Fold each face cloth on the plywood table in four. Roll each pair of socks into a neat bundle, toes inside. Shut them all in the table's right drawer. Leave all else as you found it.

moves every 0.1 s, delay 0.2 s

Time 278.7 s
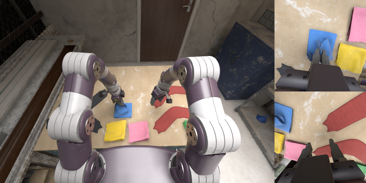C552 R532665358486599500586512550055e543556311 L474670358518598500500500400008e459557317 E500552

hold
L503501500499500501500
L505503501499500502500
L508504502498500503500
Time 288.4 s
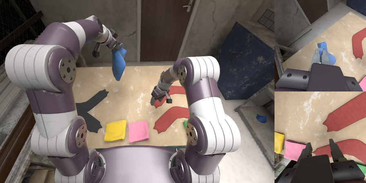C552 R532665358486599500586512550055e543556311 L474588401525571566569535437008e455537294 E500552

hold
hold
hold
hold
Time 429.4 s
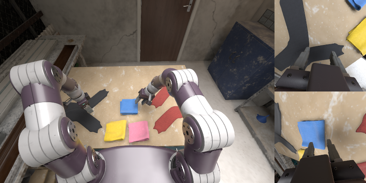C552 R505674363457590500590543508042e538571316 L421667348508600505558499418064e434555304 E500552

R506494499
R502498499500499498500
hold
hold
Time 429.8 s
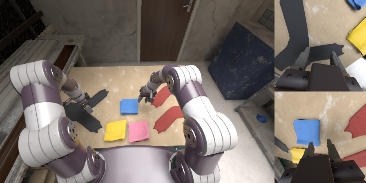C552 R509670363468595500594531516042e537567313 L421667348508600505558499418064e434555304 E500552

B500499500
B500491500
B500476500
B500461501
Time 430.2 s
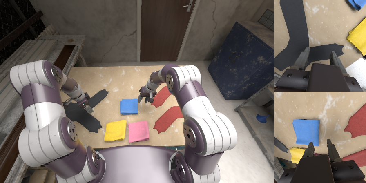C552 R509670363469595500594530517042e537567313 L422667348508600505558499418064e434555304 E500552

B500452501
B500451501
B500457500
B500469500
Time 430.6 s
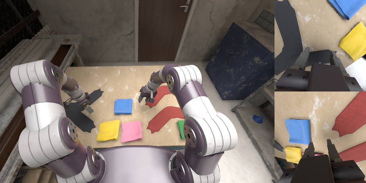C552 R510670363469595500594530516042e538567313 L423666348508600505558499418064e435555304 E500552

B500486500
hold
hold
hold
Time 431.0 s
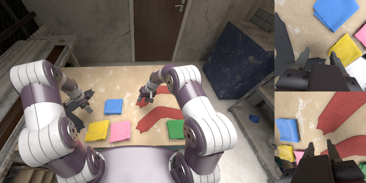C552 R508670363469595500594531517042e534567313 L420666348508600505558499418064e431556304 E500552

hold
hold
hold
hold
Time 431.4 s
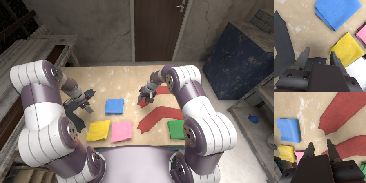C552 R509670363470595500594530517042e537567313 L422667348508600505558499418064e434555304 E500552

hold
hold
R509499502501501499518 L510498502500503500496
R519499506502502498500 L519497506501507501500
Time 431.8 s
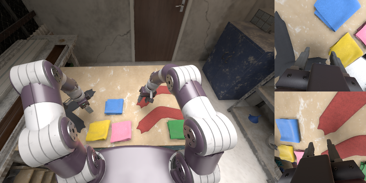C552 R509670363469595500594530517042e537567313 L422667348508600505558499418064e434555304 E500552

R529499510503502498500 L530496510501511501500
R535498512503503497500 L537496513501514501500
R537498513504504496500 L540496514501516500500
R537499514504504495500 L540496513501516500500
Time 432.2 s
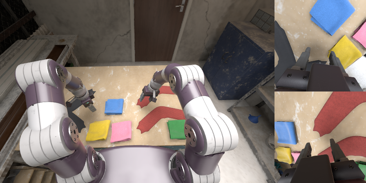C552 R517670366471596503595528515060e540566314 L429666350508600505550500413060e438555305 E500552

R536499515504504495500 L540497513502516500500
R534499515504504496500 L540498513502516500500
R533499515504503496500 L540498513501516500500
R532500515504503495500 L539499512501516500500
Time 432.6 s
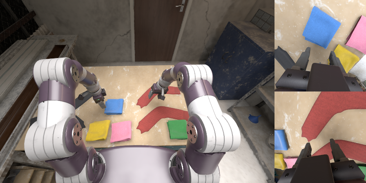C552 R532670372478597509597521511060e546566315 L446665356507600504528502404060e447555308 E500552

R531500515504504495500 L538499512502516500500
R529499515503504496500 L538500511501516500500
R528499516502504496500 L538501511500516501500
R527502515501504496500 L538503510500515501500
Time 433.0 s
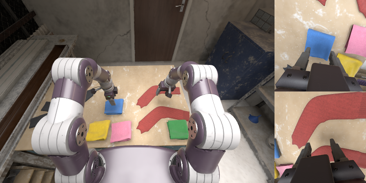C552 R546670378484597516599515507060e551568316 L463665362507600504504504400060e456557311 E500552

R526503516501503496500 L537505510500515501500
R525503516502503497500 L536507510500516501500
R524504516502504497500 L537509510500516501500
R524505515501504496500 L537510509500516501500
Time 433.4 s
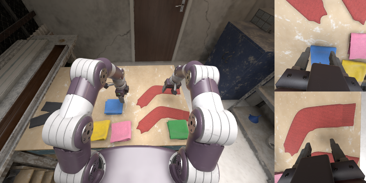C552 R558671385490598518599510502060e556572320 L479666367505600502480503402060e465562315 E500552

R523506516501504496500 L536512509501516501500
R522507517501503496500 L535513509501516501500
R520508516501503496500 L535514508500516501500
R518507516501504497500 L534515508500515501500
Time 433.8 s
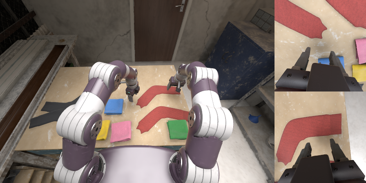C552 R569673393495598520600506496060e560578324 L495671371502600501457502410060e475570320 E500552

R514506513501503498500 L527512506500512501500
R510504509501502498500 L519509504500509500500
R504501504501501498500 L509504502
hold
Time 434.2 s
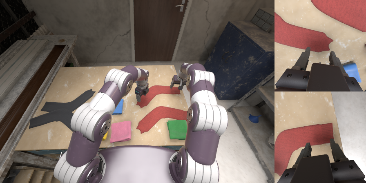C552 R577677399500598520600502492060e563586328 L509677374500600499439499421060e483580323 E500552

L499499499501500500500
hold
hold
hold
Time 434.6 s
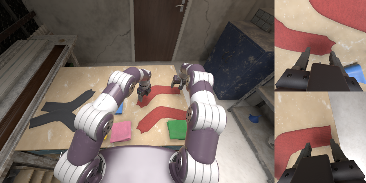C552 R579677401502598521600500491060e563587329 L512678375500600500436500423060e485583323 E500552

hold
R498498499 L498499499
R497498499 L497499499
hold
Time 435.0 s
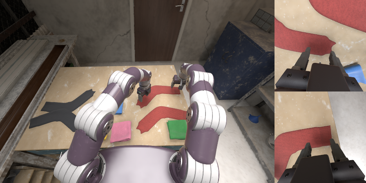C552 R579678401502598521600500491060e563587329 L512678375500600500436500423060e485583323 E500552

L499499499
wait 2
R499502500 L499502499
R499506501 L499506499
R499510501 L499510499
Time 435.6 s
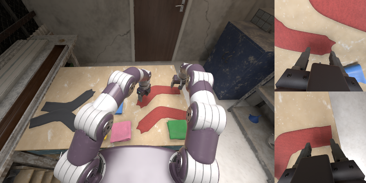C552 R578677401502598521600500491060e563587329 L512678375500600500436500423060e485583323 E500552

R499513501 L499513499
R499514502 L499515499
R499514502 L499514499
R499514502 L499514498
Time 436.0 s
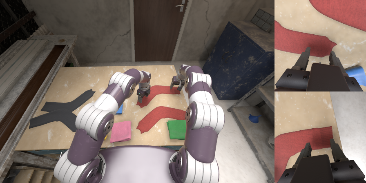C552 R578682402502598520600500491060e563591331 L512683375500600500436500423060e485586324 E500552

R499514502 L499514499
R500511502 L499511499
R500507501 L499507499
R499503500
